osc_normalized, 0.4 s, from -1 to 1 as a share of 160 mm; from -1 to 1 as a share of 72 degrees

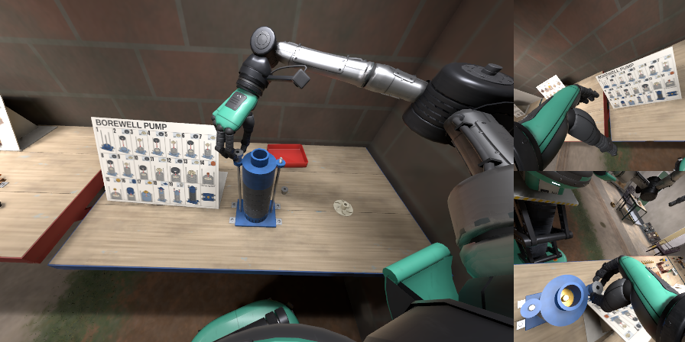R 449 -107 1033, 0 0 -100, -47 88 0, 19, tips 16 29 124, 24 63 125, 5 63 124, -10 42 56, -22 42 51. L 426 246 1210, 0 0 -100, -100 0 0, 96, tips 15 12 123, 21 -106 124, 4 -106 125, -13 -107 122, -28 -104 102. Base. Head -20 40. Camera 129 -30 1308, 64 -26 -72, -34 -94 4

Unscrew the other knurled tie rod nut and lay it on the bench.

[0.009, -0.008, 0.001, 0.011, 0.001, 0.681, 0.91, 0.000, 0.000, 0.000, 0.000, 0.000, 0.000, 0.000, 0.000, 0.000, 0.000, 0.000, 0.000, 0.000, 0.000, 0.000, 0.000, 0.000, 0.000, 0.000, 0.000, 0.000, -1.00, 0.000, 0.000, 0.000, 0.000, 0.000, 0.000, 0.000, 0.000, 0.000, 0.000, 0.000, 0.000, 0.000, 0.000, 0.000, 0.000, 0.000, 0.000, 0.000, 0.000]
